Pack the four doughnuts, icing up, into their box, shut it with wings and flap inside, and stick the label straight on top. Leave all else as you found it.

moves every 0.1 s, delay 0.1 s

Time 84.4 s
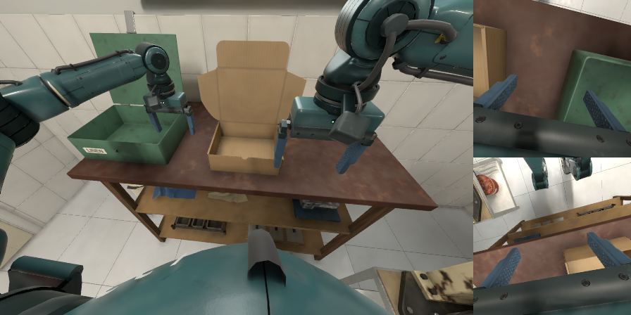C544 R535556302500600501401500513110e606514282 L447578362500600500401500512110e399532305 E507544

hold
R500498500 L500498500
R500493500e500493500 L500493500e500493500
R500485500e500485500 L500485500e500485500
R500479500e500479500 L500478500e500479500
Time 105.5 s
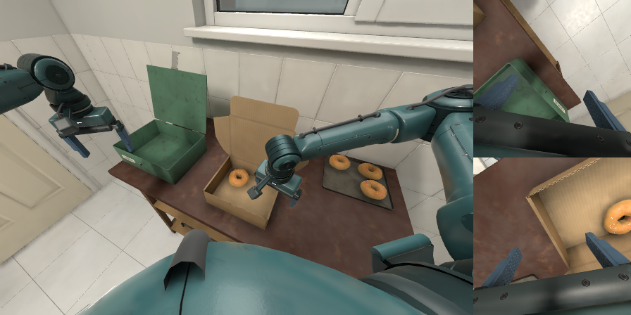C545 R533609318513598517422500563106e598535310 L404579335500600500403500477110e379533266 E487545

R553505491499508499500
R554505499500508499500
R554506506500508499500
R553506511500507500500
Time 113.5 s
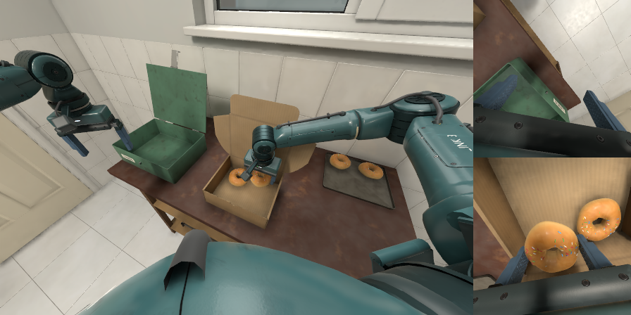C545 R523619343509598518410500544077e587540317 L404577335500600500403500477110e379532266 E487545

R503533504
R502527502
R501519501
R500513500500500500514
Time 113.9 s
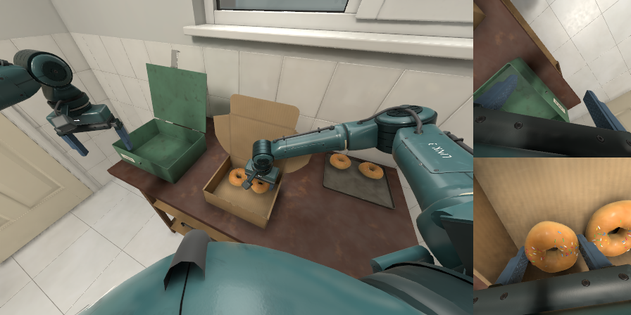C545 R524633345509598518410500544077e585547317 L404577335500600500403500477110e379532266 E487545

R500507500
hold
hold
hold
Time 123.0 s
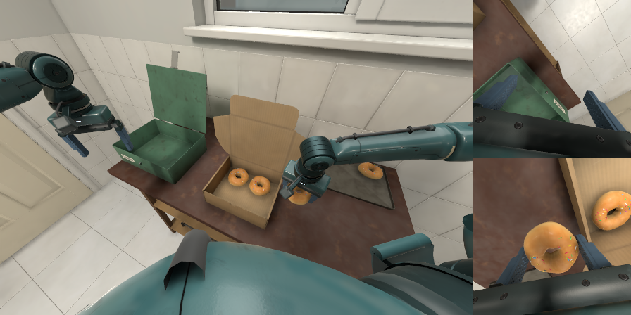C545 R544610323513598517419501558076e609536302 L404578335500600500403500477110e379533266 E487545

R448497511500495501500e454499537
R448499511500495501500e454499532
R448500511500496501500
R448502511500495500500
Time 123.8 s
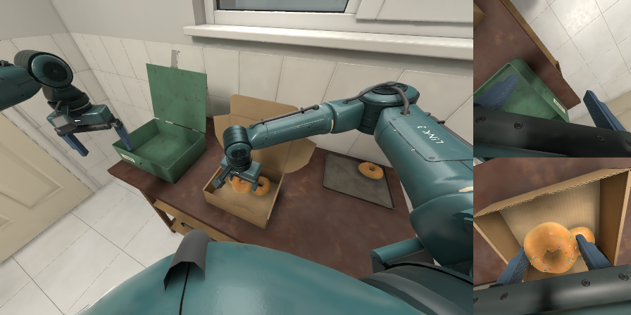C545 R500611332510598518411501546076e567537323 L404577335500600500403500477110e379533266 E487545

R470503507501497500500
R485502504
R495500502
R500500501500500501500
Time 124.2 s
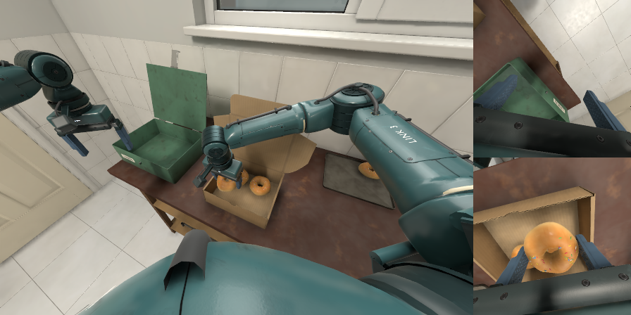C545 R492612334510598519410501544076e559538324 L404578335500600500403500477110e379533266 E487545

R500500500
hold
hold
R500513501
R500527502
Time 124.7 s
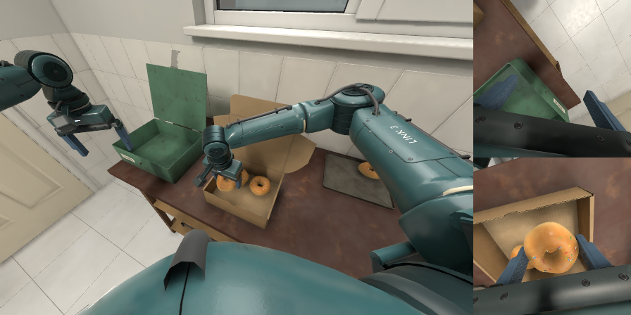C545 R492612334509598519410500544076e559540324 L404578335500600500403500477110e379533266 E487545

R501536503
R501537502e493517499
R500532501e495516498
R500526500e496514498
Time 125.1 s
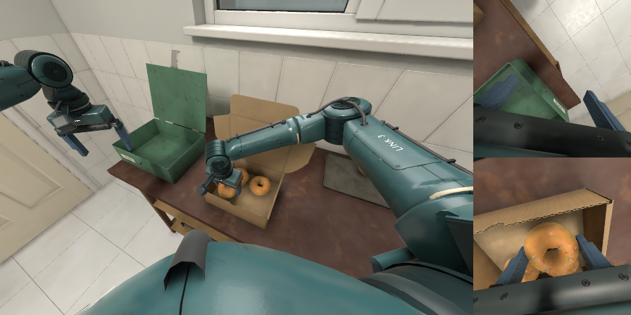C545 R492627335509598519410500544076e557547324 L404577335500600500403500477110e379533266 E487545

R500519500
R500514500500500500516
R500506500
hold
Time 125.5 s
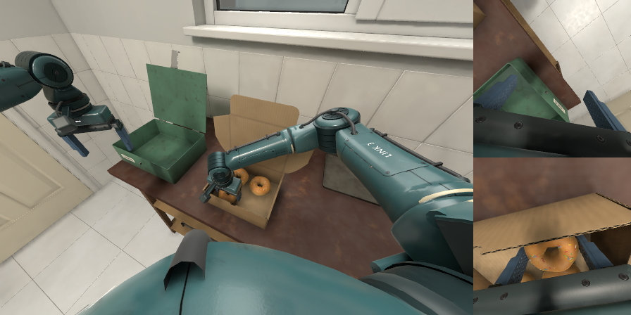C545 R492635335509598519410500544087e556551323 L404578335500600500403500477110e379533266 E487545

R500500500
hold
R500500500
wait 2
R500484500
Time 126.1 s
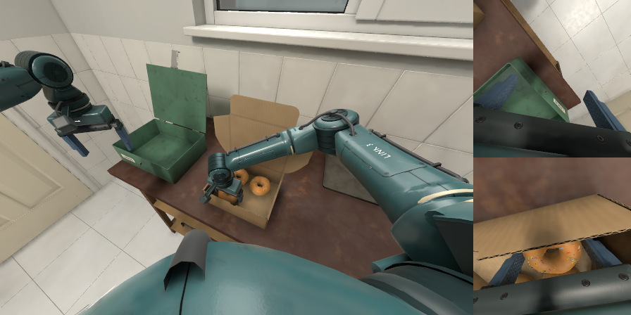C545 R492635335509598519410500544092e556551323 L404578335500600500403500477110e379533266 E487545

R500467500
R500455501e508474503
R505452499e512472502
R521460496e525474500
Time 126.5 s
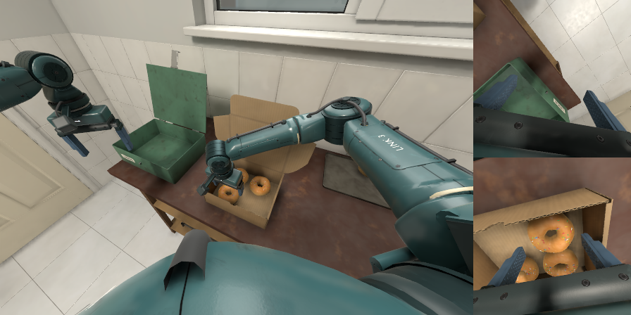C545 R493618335509598519410500544092e560542324 L404578335500600500403500477110e379533266 E487545

R538474491500500500503
R549488489
R552495489500501500508
R553500488
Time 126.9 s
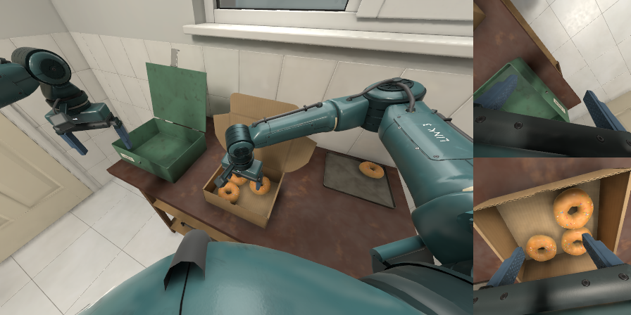C545 R511609331508598519410499544103e579535320 L404576335500600500403500477110e379532266 E487545

R553501488499501499503e551497478
R553502488e550496474 Le500495500
R553502489e548498469
R553503489500501500500e549501462
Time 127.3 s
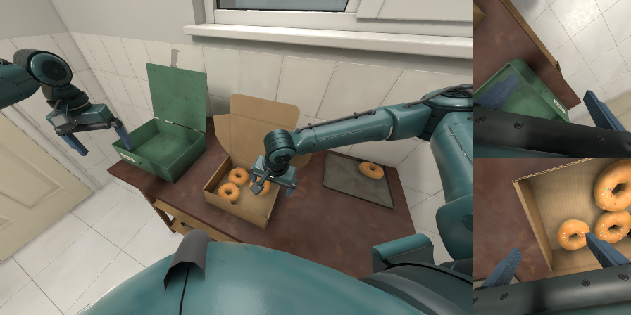C545 R534611326509598518411500545106e601536309 L404578335500600500403500477110e379532266 E487545

R554504489e547503456
R553503491500501499500e545504452
R553503494500502499500e540504448
R554504496500503499500e534505447
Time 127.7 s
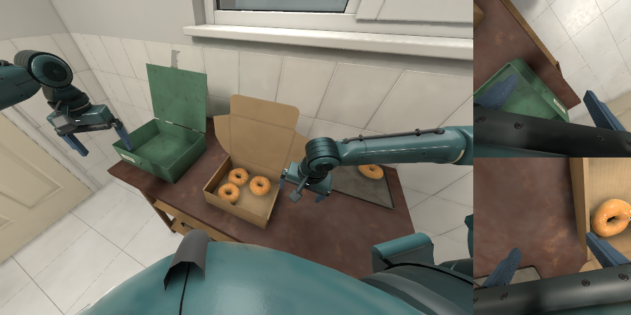C545 R557613322509598518412500547106e620537288 L404578335500600500403500477110e379532266 E487545

R554503499500503500500
R553502504500504500500
R553502509500505499500
R550503517500507499500
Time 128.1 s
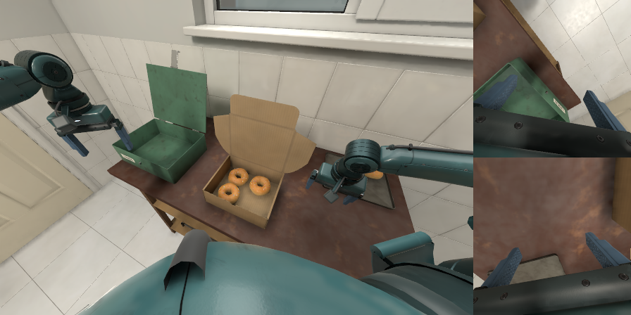C545 R580614323510598518414500552106e629539266 L404577335500600500403500477110e379532266 E487545

R548503524500509500500
R547502527500509500500
R547502529500509499500
R546503529500509499500
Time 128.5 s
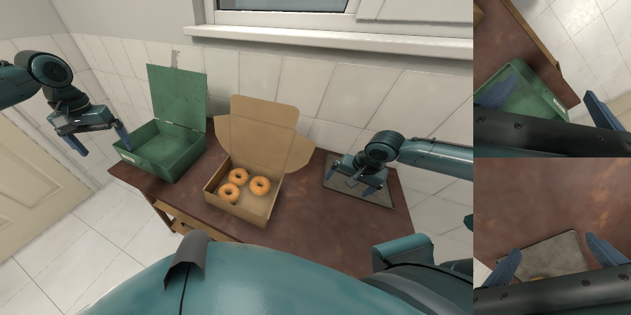C545 R598614332512598516421500561106e630539262 L404578335500600500403500477110e379532266 E487545

R545503529500509500500
R546502529500509500500
R547502529500509499500
R545503529501508499500
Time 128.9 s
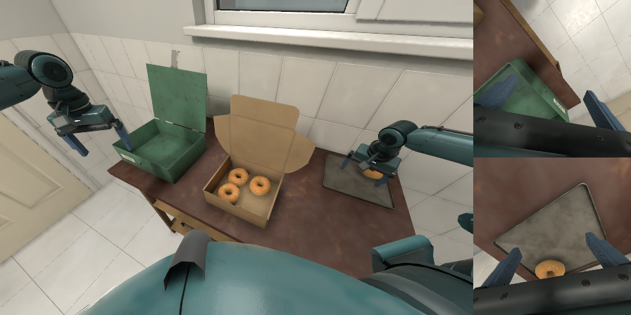C545 R620616346515598514431500572106e628539269 L404578335500600500403500477110e379532266 E487545

R545503528501508499500
R545502528500509500500e489496529 Le501500500
R544501528500509500500
R537500525501507499500
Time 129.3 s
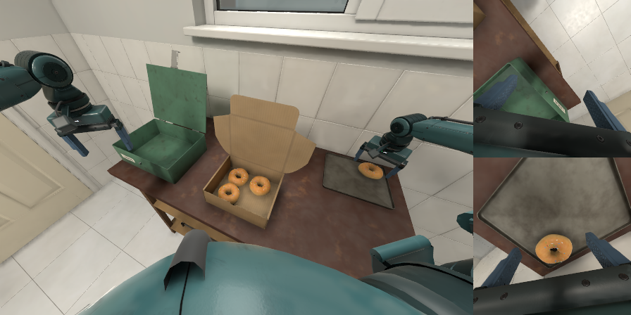C545 R640617358516598512441500580106e624538281 L404578335500600500403500477110e379533266 E487545

R527502517500505499500
R514501510
hold
hold
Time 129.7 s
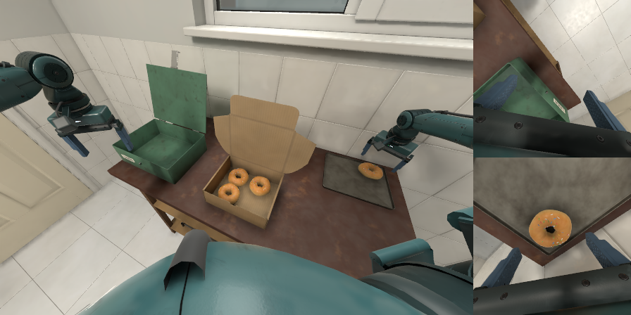C545 R647617363517598511444500583106e620540288 L404578335500600500403500477110e379533266 E487545

hold
R503512500
R505524500
R504531500
